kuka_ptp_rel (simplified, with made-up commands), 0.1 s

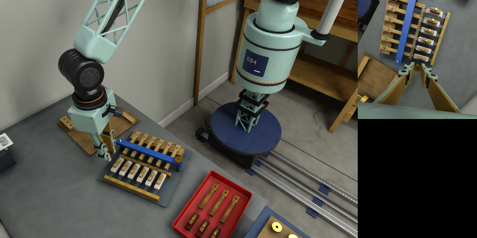R joints 6 60 74 0 46 -123, 982 -100 90, 1 0 -100, 89 45 0, 23. Torso joints 148. Base. Camera 1207 422 785, -53 -46 -72, -66 75 1

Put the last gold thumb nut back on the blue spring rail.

PTP_REL {A1 0.25, A2 -1.69, A3 3.18, A4 -0.36, A5 -1.90, A6 -7.62}
GRIP(14.5)
